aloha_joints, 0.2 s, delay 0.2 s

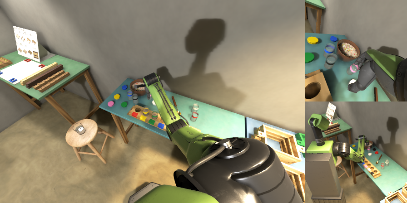R joints 32 15 81 -79 21, 638 -305 117, -1 0 -100, 91 -42 -1, 66, tips 15 6 124, 24 87 126, 7 88 126, -10 40 66. Torso joints 749. Base. Head -30 49. Camera 118 -39 702, 57 -33 -75, -50 -87 0
[0.550, 0.258, 1.420, -1.380, 0.367, 0.69, 0.015, 0.006, 0.124, 0.024, 0.087, 0.126, 0.007, 0.088, 0.126, -0.010, 0.040, 0.066, 0.749, 0.000, 0.000, 0.000, -0.525, 0.855]

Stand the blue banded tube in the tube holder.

[0.816, 0.240, 0.915, -1.118, 0.276, 0.69, 0.015, 0.006, 0.124, 0.024, 0.087, 0.126, 0.007, 0.088, 0.126, -0.010, 0.041, 0.065, 0.749, 0.000, 0.000, 0.000, -0.523, 0.855]
